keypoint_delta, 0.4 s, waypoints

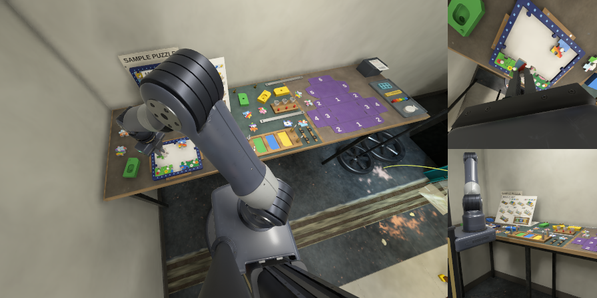R -285 601 302, 2 100 0, 41 -1 91, 10. Base. Camera 732, 0 88 47, 100 0 0

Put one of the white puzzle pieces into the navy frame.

R454553491500500503497501495
